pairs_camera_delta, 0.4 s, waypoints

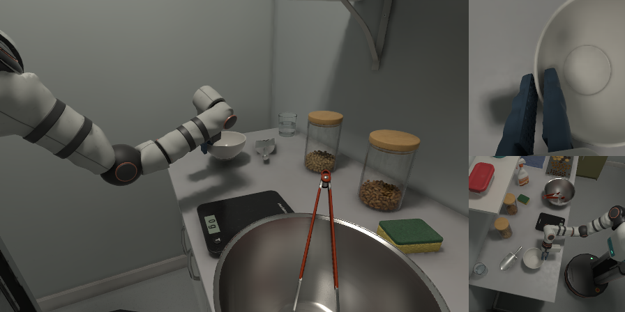R -85 -29 820, -9 54 84, 78 -49 40, 12. Camera 390, -3 -91 -42

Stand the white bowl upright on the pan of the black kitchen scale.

position x=+0 y=-12 z=-6 rotation rx=+0.3 ry=+0.0 rz=-0.4 grip=-12
